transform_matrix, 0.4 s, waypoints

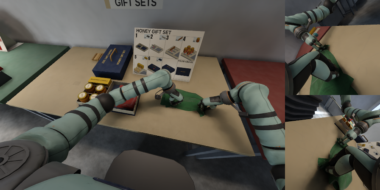R 467 -233 21, 0 0 -100, 7 100 0, 0, tips 13 27 105, 17 40 105, 2 39 105. L 473 -83 18, 0 0 -100, 7 100 0, 0, tips 12 -28 104, 18 -38 104, 4 -40 104. Base. Camera 163 17 511, 56 16 -81, 22 -97 -4
right matrix: -0.998 0.067 0.000 0.467 0.067 0.998 0.002 -0.233 0.001 0.002 -1.000 0.021; gripper: 0.000; thumb: 0.013 0.027 0.105; index: 0.017 0.040 0.105; middle: 0.002 0.039 0.105
left matrix: -0.998 0.070 -0.003 0.473 0.070 0.998 -0.001 -0.083 0.002 -0.001 -1.000 0.018; gripper: 0.000; thumb: 0.012 -0.028 0.104; index: 0.018 -0.038 0.104; middle: 0.004 -0.040 0.104
base: 0.000 0.000 0.000

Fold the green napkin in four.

right matrix: -0.998 0.067 -0.003 0.467 0.067 0.998 0.004 -0.233 0.004 0.004 -1.000 0.021; thumb: 0.015 0.048 0.097; index: 0.016 0.027 0.099; middle: 0.004 0.034 0.102
left matrix: -0.998 0.069 -0.001 0.473 0.069 0.998 -0.001 -0.081 0.001 -0.002 -1.000 0.017; thumb: 0.015 -0.046 0.097; index: 0.016 -0.026 0.098; middle: 0.004 -0.034 0.101
base: 0.000 -0.001 0.000
